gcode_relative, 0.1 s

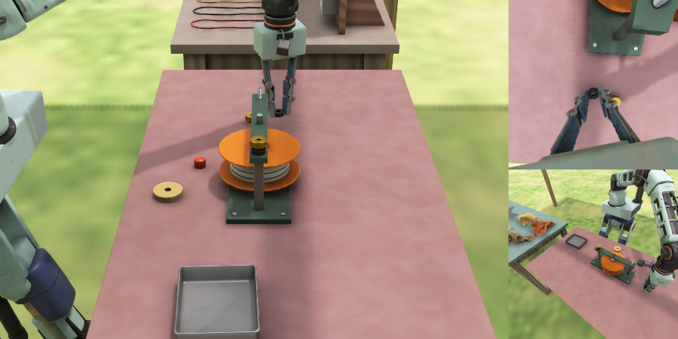R 492 486 54, 0 2 -100, -92 -40 0, 23. Base. Camera 570 -1074 805, -7 86 -50, 100 8 -1

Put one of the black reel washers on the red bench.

G91 G1 X-0.2 Y0.2 Z-9.0 A0.0 B0.0 C0.0 S0.3
